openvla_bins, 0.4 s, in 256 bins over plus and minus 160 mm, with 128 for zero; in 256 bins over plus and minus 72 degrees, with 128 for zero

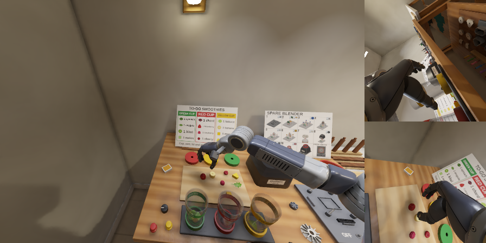R 117 199 585, 0 87 49, -64 -37 67, 45, tips 14 17 124, 24 77 126, 6 78 125, -10 40 66, -21 39 60. L 278 407 387, 8 -34 94, -100 -4 7, 96, tips 15 12 123, 21 -106 124, 4 -106 125, -13 -107 122, -27 -102 104. Base. Camera 613, 0 -87 -50

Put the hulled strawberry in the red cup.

126 167 160 128 128 128 121 128 128 128 128 128 128 128 128 128 128 128 128 128 128 128 128 128 128 128 128 128 255 128 128 128 128 128 128 128 128 128 128 128 128 128 128 128 128 128 128
